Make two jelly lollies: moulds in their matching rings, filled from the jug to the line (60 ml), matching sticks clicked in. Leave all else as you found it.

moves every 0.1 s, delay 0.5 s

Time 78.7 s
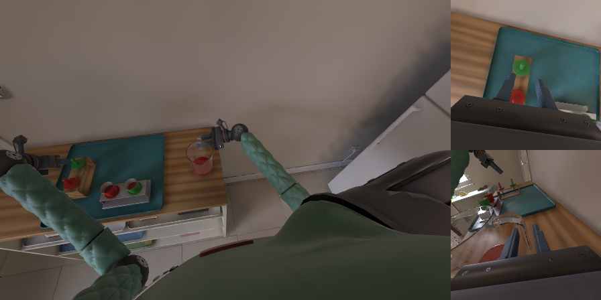C555 R466685391404525491491502600028e590677291 L332665352489583555598500520042e427677255

R529481501
R528480501
R526481501
R518485500
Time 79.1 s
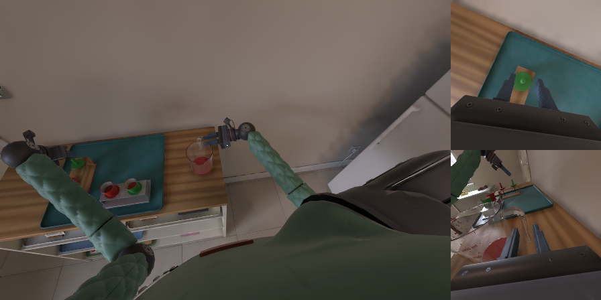C555 R475682392404525491491501600028e597675290 L328669361481583552594500534042e429675260

R512490500
R505495500
R501497499
hold
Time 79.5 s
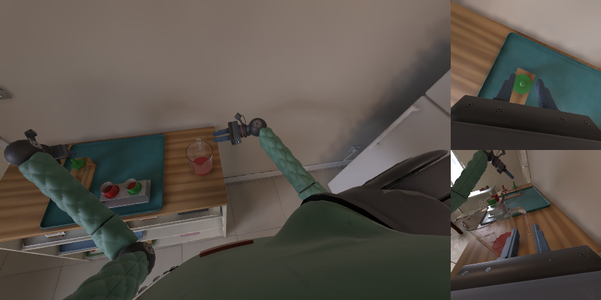C555 R487676393404525491491501600028e604673289 L328670362480583552594500535042e429675260

hold
hold
hold
hold
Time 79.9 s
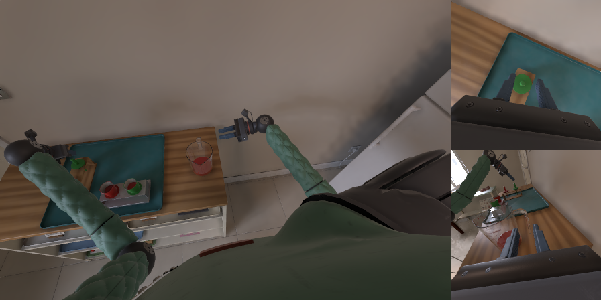C555 R492672394404525491491501600028e608671289 L328670362480583552594501535042e428675260

R498499498 L498500498
hold
L498499498
hold
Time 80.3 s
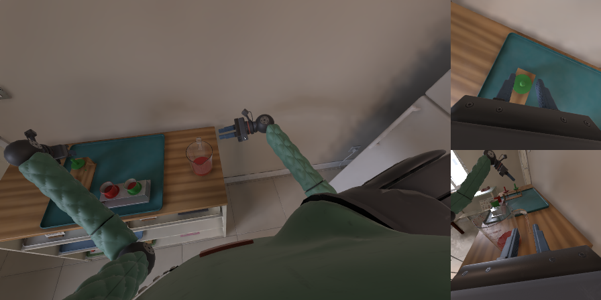C555 R492672394404525491491501600028e608671289 L328670362480583552594501535042e429675260

hold
L500504499
L500510500500500500490
L499517501
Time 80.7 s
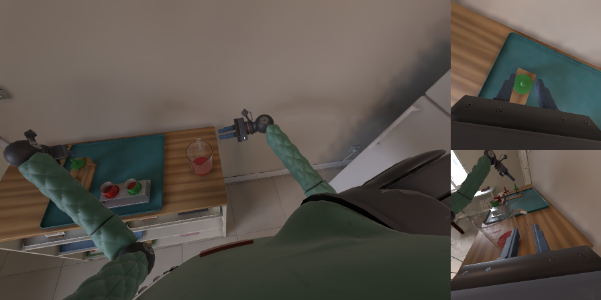C555 R492672393404525491491501600028e608671289 L328670361480583552594500535042e428675260

L499521501501500499500e500501496
L499522501
L499518500
L500513499
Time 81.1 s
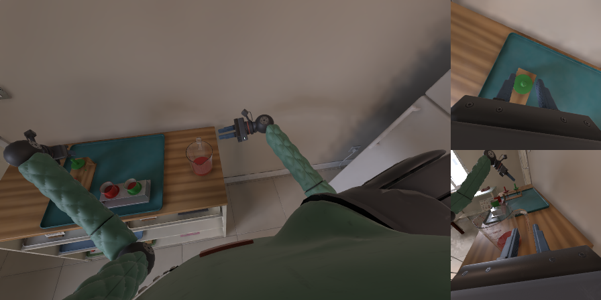C555 R492672393404525491491501600028e608671289 L328671361480583552594501535042e429675260

L500507499
hold
hold
L500499499500500500468
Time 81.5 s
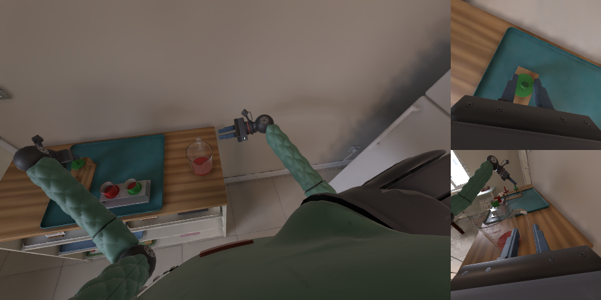C555 R492672393404525491491501600028e608671289 L327680363481583553594499535032e430676258

hold
hold
hold
hold
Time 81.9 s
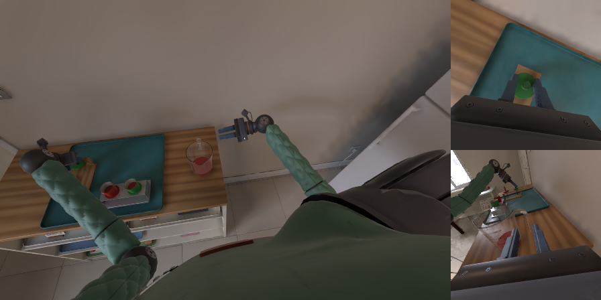C555 R492672393404525491491501600028e608671289 L327683363481583553594500535032e430676257

hold
hold
hold
L499492499
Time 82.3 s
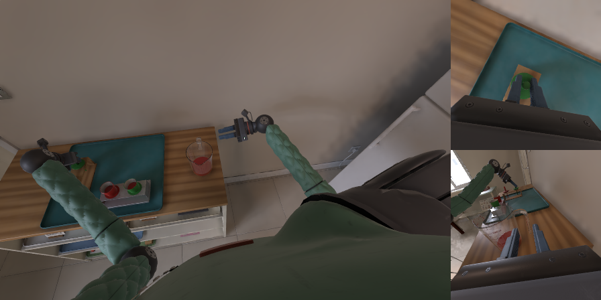C555 R492672393404525491491501600028e608671289 L327684363481583553594500535013e431676257

L499484499
L499472498e491496509
L501463498e489495511
L505460496500502500500
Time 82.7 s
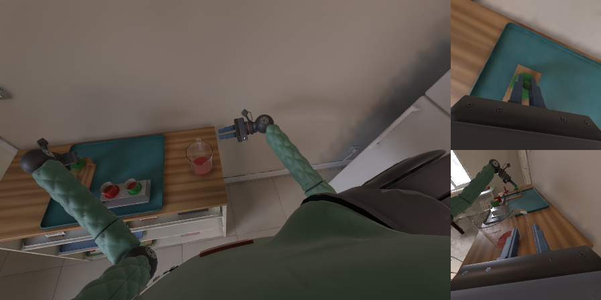C555 R492672393404525491491501600028e608671289 L327684363481583553594500535013e431676257

L511462494500504500500
L524469489500507500500
L537478485500511500500e509504491
L546484482500513500500e513507484
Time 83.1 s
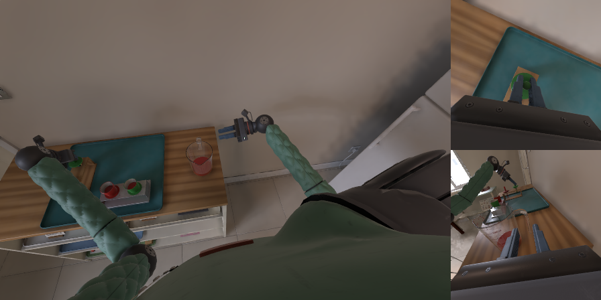C555 R492672393404525491491501600028e608671289 L327675363481583553594500535013e428675260

L549486481500514499500e516507484
L551491480500515499500e519508482
L552494480500515499500e520508480
L551498480500514499500e521508478
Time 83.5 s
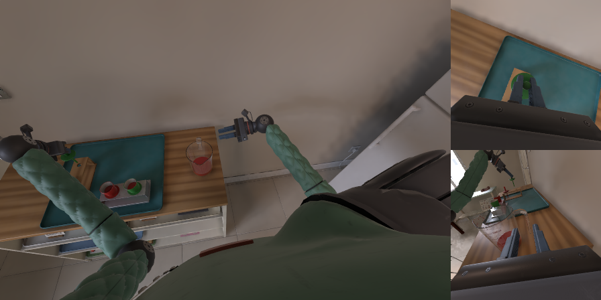C555 R492672393404525491491501600028e608671289 L335661359484583554596500527013e431676259

L552499480500515499500e521507478
L549501480500515499500e519506478
L546503481500515500500e518506478
L541505483500514500500e514505479
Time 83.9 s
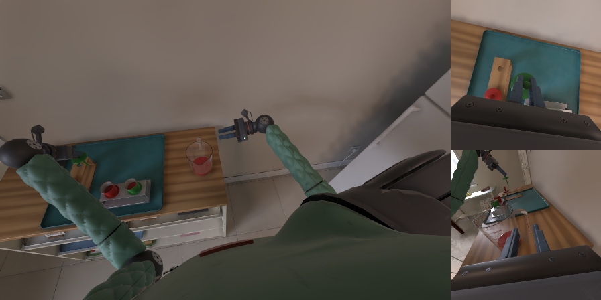C555 R492672394404525491491501600028e608671289 L356656352496583556600500507013e439679250

L538505484500514499500e500506472
L535505486500512499500e490506467
L532506486500509499500e498504471
L523504489e507502484
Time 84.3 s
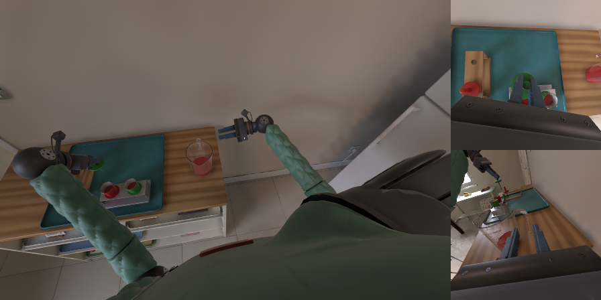C555 R492672394404525491491501600028e607671290 L378656344508583555599500486013e448682240

L515502493
L508501496500501500500
hold
hold
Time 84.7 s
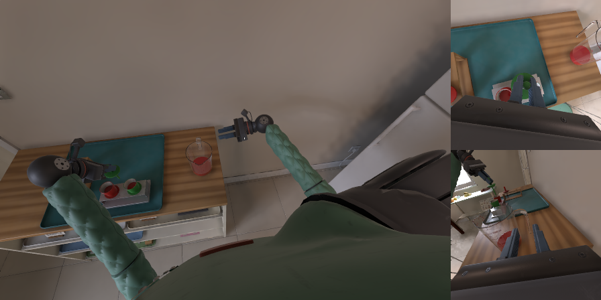C555 R491672394404525491491501600028e607671290 L394658338517583553595500468013e448685226

hold
hold
hold
L500504499
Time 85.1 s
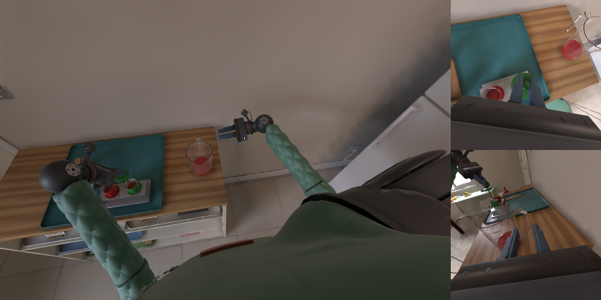C555 R492672394404525491491501600028e607671290 L400659336519583552594500465013e450685224

L500510499
L500519499500500499500
L500525499
L500529499
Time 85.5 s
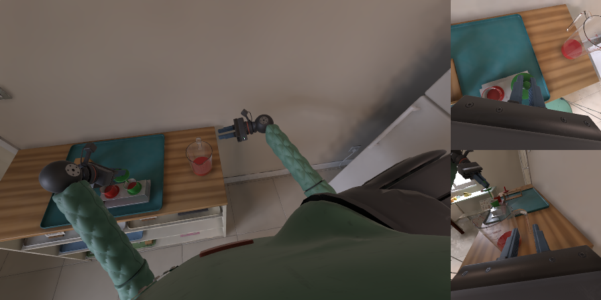C555 R492672394404525491491501600028e607671290 L400659336519583552594500465013e451685224

L500527498
L499521498e502500491
L499513499e500500494
L500510499e500500497
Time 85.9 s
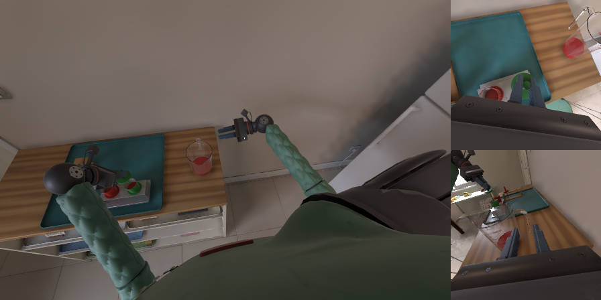C555 R492672394404525491491501600028e607671290 L400666336520583552594499465013e453685220

L500508499
L499506499
L500507500
hold
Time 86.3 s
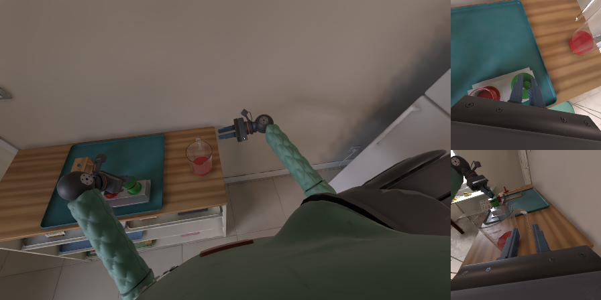C555 R491672394404525491491501600028e607671290 L400676336520583552594499465013e455685215

hold
hold
hold
L500503500
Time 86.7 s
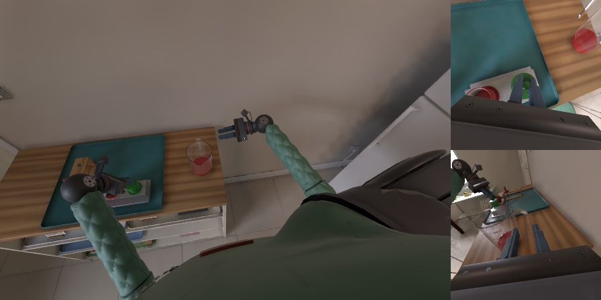C555 R491672394404525491491501600028e607671291 L400678336520583552594500465013e455685215

L500499500
L500496500
L500494499
L500493498
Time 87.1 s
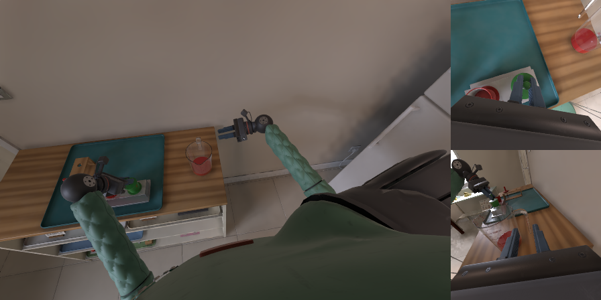C555 R491672395404525491491501600028e606671291 L400678337520583552594500465013e455685215

hold
hold
hold
hold
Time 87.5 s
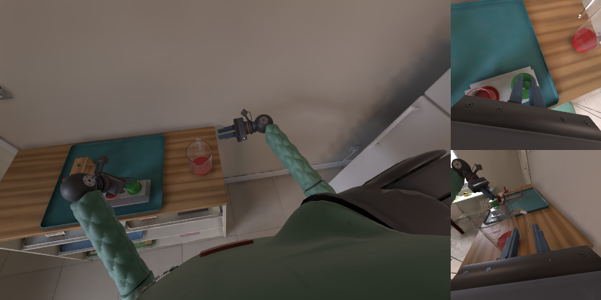C555 R491672394404525491491501600028e607671290 L400678336520583552594499465013e455685215

L499502499
L499504499500500500527
L500503499
hold
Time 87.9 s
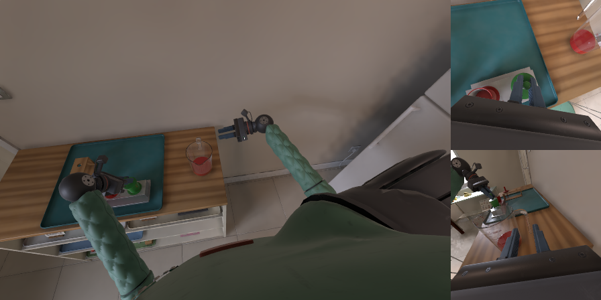C555 R492672394404525491491501600028e607671290 L400676336520583552594499465013e455685215

hold
L499498498
L499493498
L499487498
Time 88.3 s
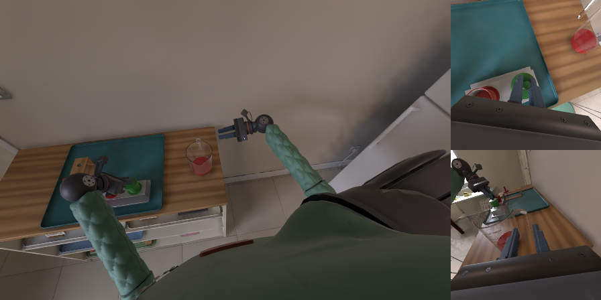C555 R492672394404525491491501600028e607671290 L400678336520583552594499465027e456685215

L498478498
L496471497500499500503e489500515
L488472497500497500500
L477478498500495500500
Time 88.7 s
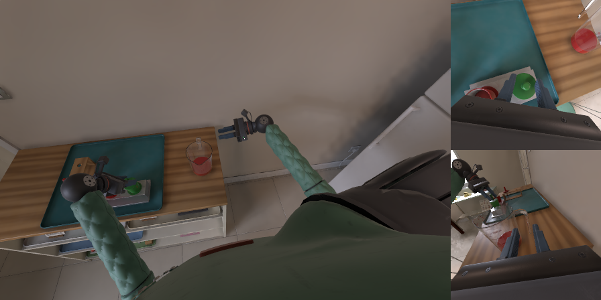C555 R491672394404525491491501600028e607671290 L400678336520583552594499465040e456685215

L463486499500492500500
L452494500500489500500e479499518
L446499501500487500500e477499517
L446499501500487500500e478498517
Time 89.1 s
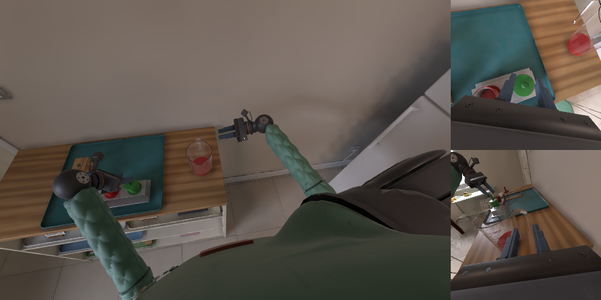C555 R491672394404525491491501600028e607671290 L399668335519583552594499466041e452685220

L446499500500487500500e478497517
L446499500500487501500e477496517
L449501500500487501500e479496517
L452503500500487501500e482496515
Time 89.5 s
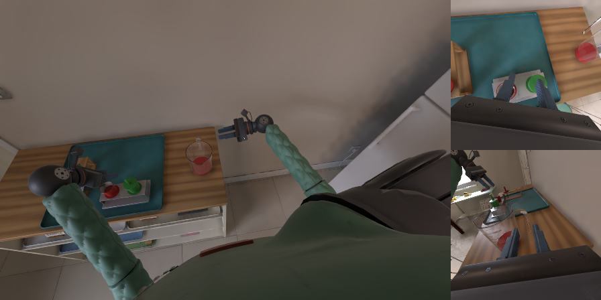C555 R491672394404525491491501600028e607671290 L382663336512583554598499479043e444685227

L456506500500487501500e485496513
L460510499500487500500e488497512
L463511499500489500500e488497510
L466510499500492501500
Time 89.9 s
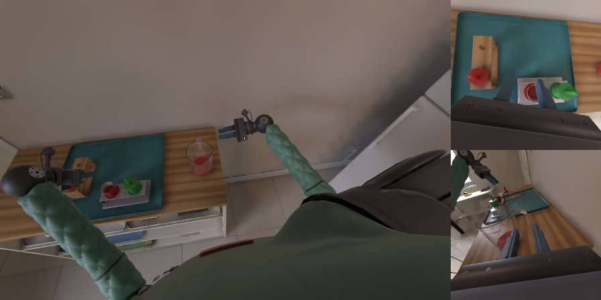C555 R492672394404525491491501600028e608671290 L359663336502583555600499498043e435684233

L476506499500495501500
L484504499
L492501499
hold
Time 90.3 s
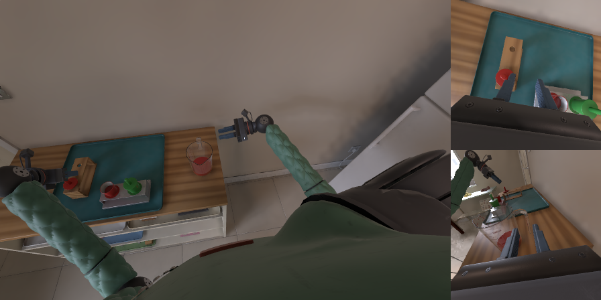C555 R492672394404525491491501600028e608671290 L341667337492583555599499517043e430682238

hold
L500504499
L499510500500500500489
L498518500
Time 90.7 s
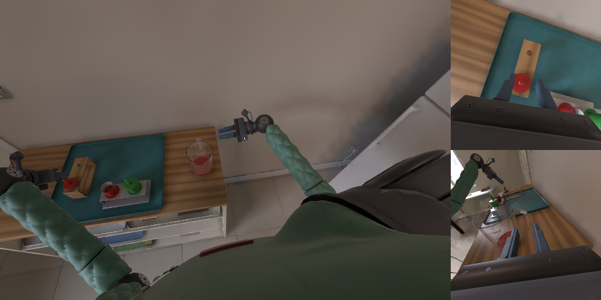C555 R492672394404525491491501600028e608671290 L331670337488583554597500523043e427682239

L498522501
L499522501499500500500e501501496
L499518501
L499512500
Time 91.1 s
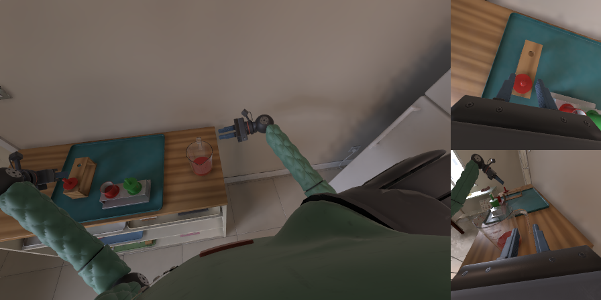C555 R492672394404525491491501600028e608671290 L331671337487583554597500523043e427682239

L499507499
hold
hold
L500499499501500500468
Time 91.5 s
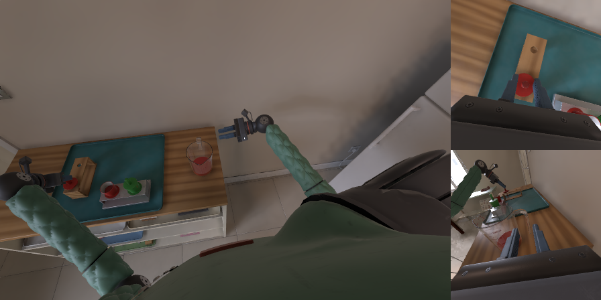C555 R492672394404525491491501600028e608671290 L331681338487584553597500523032e429682236

hold
L500499498500500500500
L499499498
hold
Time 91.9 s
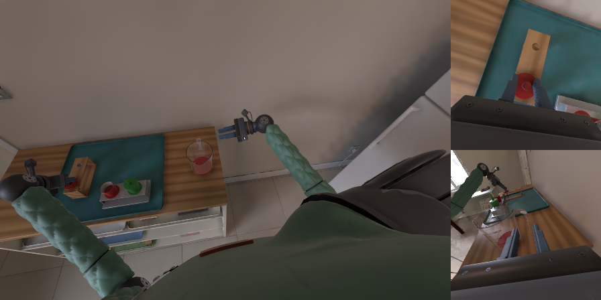C555 R492672394404525491491501600028e608671290 L331684338487584553597500523032e430683236

hold
L500499499
hold
hold
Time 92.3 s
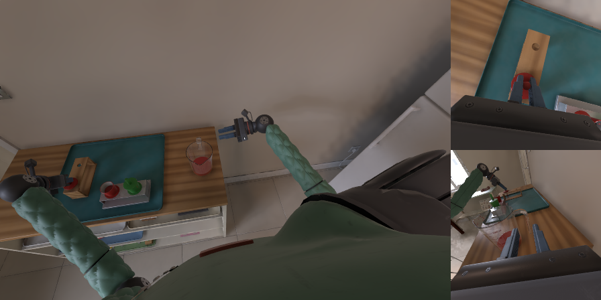C555 R492672394404525491491501600028e608671290 L331684338487584553597500523012e430683236

L499492499
L499484499
L500472499
L501463499e487496511
